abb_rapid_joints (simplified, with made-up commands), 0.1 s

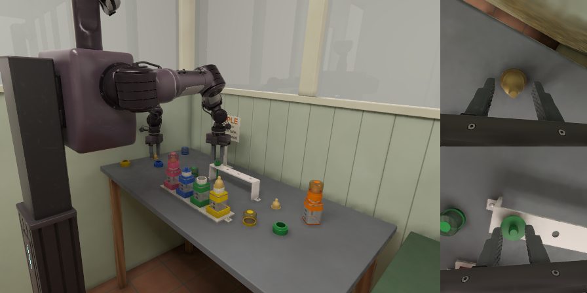R joints 96 -6 -125 47 -66 27 -47, 605 -16 119, 0 -1 -100, 25 -97 1, 30. L joints 87 40 -131 46 -54 27 -147, 570 468 27, 0 0 -100, 95 31 0, 50. Torso joints 771. Base. Camera -276 -826 518, 71 65 -27, 68 -73 4
T_ROB_R: MoveAbsJ [95.8,-6.1,-125.3,46.9,-66.1,27.5,-47.5], v10, fine, tool0;
T_ROB_R: g_MoveTo 29.6;
T_ROB_L: MoveAbsJ [87.2,40.4,-131.3,46.3,-54.2,26.5,-146.6], v10, fine, tool0;
T_ROB_L: g_MoveTo 49.6;
Set_torso [770.5];
Set_base [0.0,0.0,0.0];

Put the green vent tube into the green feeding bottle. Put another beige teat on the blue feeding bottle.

T_ROB_R: MoveAbsJ [94.6,-6.7,-126.0,45.5,-65.5,27.6,-47.8], v80, fine, tool0;
T_ROB_R: g_MoveTo 9.6;
T_ROB_L: MoveAbsJ [85.9,39.5,-131.5,45.0,-53.5,26.6,-146.3], v60, fine, tool0;
T_ROB_L: g_MoveTo 25.6;
